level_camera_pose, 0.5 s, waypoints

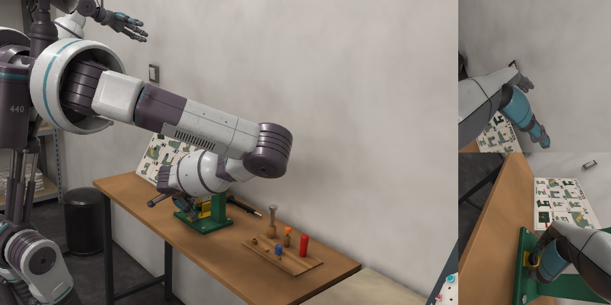R -94 793 1569, 52 84 18, -24 -6 97, 23, tips 20 28 153, 23 88 154, 9 54 85. L -365 192 2080, 96 27 -9, 4 -44 -90, 119, tips 21 14 152, 30 -130 154, 6 -130 154. Base. Camera 837, 2 33 94, 100 -5 0
R477698642552584518476494597023t500500500i500500500m500500500 L409548770596527491504456410119t500500500i500500500m500500500 B500500500

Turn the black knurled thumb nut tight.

R477698641524585547416494554022t501501500i499499501m500500507
